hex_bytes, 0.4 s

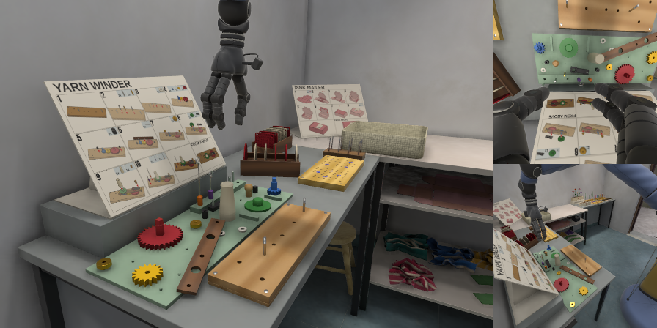R -50 135 840, -8 100 -5, -53 -8 -85, 80, tips 0 -58 177, 15 44 178, -15 44 178. Base. Camera 373, 0 29 96, 100 0 0

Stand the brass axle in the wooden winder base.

7C27629E179E7C18C7B448008BB800800748801800748801800800800
